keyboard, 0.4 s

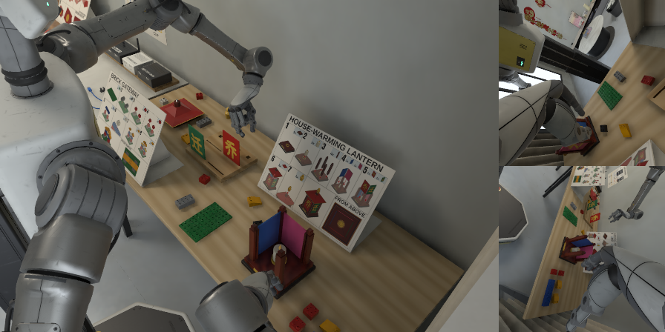R 52 699 347, 52 85 -4, -17 15 97, 104, tips 9 -10 133, 25 112 135, 7 113 135, -11 113 131. L -1 763 1026, 28 89 -36, 76 2 64, 13, tips 15 -30 134, 16 -71 135, 7 -47 80, -11 -43 71. Base. Camera 1031, 1 67 74, 100 -1 0

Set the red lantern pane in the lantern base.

L> a37 f26 w81 i2 j1
